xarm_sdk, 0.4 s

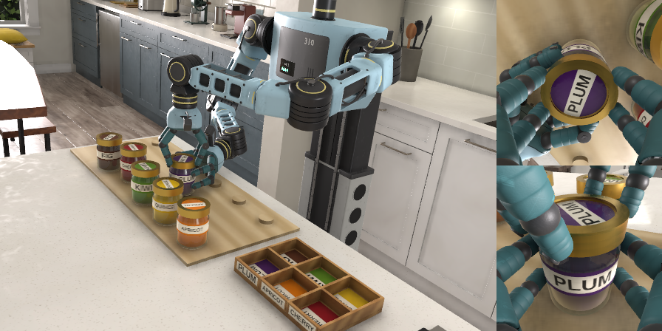R 477 8 51, 93 33 -16, 34 -94 0, 59, tips 19 -37 131, 19 38 131, -19 38 131, -19 -37 131. L 483 10 99, 0 1 -100, 90 -43 -1, 53, tips 19 34 131, 19 -35 131, -19 -34 131, -19 35 131. Base. Camera 1081 1021 576, -58 -72 -38, -80 59 9
right.set_servo_cartesian([476.8, 8.1, 51.3, 179.6, -80.7, 20.1])
right.set_gripper_position(446)
right.move_thumb(18.6, -36.9, 130.6)
right.move_index(18.6, 38.0, 130.9)
right.move_middle(-18.6, 37.5, 131.0)
right.move_ring(-18.6, -37.2, 130.8)
left.set_servo_cartesian([482.8, 9.7, 99.3, -179.6, -0.2, 64.7])
left.set_gripper_position(402)
left.move_thumb(19.0, 34.4, 130.9)
left.move_index(18.6, -34.6, 131.1)
left.move_middle(-18.6, -34.3, 130.9)
left.move_ring(-18.6, 34.7, 130.9)
base.move(0.0, 0.0, 0.0)

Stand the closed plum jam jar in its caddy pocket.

right.set_servo_cartesian([476.5, 8.4, 51.2, 178.8, -80.8, 21.0])
right.set_gripper_position(336)
right.move_thumb(18.5, -16.8, 126.7)
right.move_index(18.6, 4.8, 122.5)
right.move_middle(-18.6, 4.3, 122.2)
right.move_ring(-18.6, -4.9, 122.5)
left.set_servo_cartesian([483.2, 9.6, 99.3, -179.9, -0.1, 9.6])
left.set_gripper_position(282)
left.move_thumb(18.2, 24.7, 129.5)
left.move_index(18.6, -17.4, 128.0)
left.move_middle(-18.6, -19.1, 128.8)
left.move_ring(-18.6, 19.1, 128.8)
